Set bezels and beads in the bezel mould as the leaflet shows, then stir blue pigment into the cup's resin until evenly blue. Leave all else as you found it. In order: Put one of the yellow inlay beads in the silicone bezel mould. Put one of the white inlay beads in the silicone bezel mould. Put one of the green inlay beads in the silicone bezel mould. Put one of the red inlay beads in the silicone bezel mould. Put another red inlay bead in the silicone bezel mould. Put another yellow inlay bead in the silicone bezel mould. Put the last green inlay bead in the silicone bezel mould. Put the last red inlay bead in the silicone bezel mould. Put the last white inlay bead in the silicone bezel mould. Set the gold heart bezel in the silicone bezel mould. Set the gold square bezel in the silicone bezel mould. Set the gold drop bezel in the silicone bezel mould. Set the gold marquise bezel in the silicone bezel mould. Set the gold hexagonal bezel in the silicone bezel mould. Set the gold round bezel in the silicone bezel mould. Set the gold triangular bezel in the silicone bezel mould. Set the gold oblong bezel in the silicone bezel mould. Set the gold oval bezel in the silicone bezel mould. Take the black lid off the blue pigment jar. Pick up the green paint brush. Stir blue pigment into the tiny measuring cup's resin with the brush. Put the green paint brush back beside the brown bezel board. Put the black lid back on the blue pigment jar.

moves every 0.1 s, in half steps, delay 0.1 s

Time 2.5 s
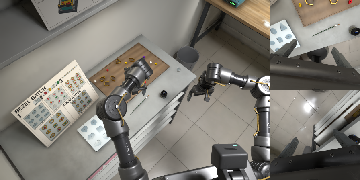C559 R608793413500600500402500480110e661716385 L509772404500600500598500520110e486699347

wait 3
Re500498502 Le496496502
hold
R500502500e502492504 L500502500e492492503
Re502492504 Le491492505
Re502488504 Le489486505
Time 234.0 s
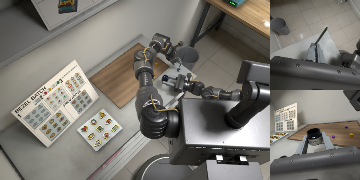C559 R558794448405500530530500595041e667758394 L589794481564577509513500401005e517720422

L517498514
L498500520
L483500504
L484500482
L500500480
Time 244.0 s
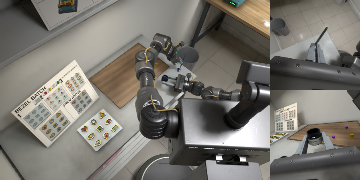C559 R559794448405500530530500595041e667758394 L591794483563577508513500401005e522720422

L502498482
L519498496
L517498514
L498500520
L483500504
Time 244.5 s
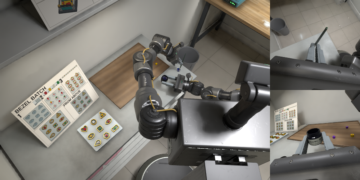C559 R558794448405500530530500595041e667758394 L592793482564577508513500401005e523720422

L482500482
L500498482
L519498496
L517498514
L500500520
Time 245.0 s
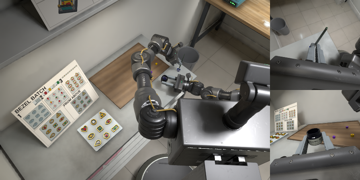C559 R557794448405500530530500595041e667758394 L591793481564576508513500401005e522721422

L483500504
L482500482
L494500483
L511498495
L520498504
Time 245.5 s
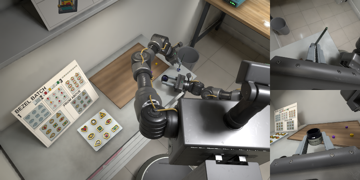C559 R557794448405500530530500595041e667758394 L589793480564576509513500401005e519721421

hold
hold
hold
hold
hold
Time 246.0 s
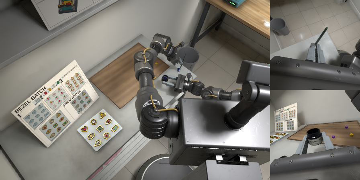C559 R558794448405500530530500595041e667758394 L591793481564577508513500401005e521721422

hold
L502500500
hold
hold
hold
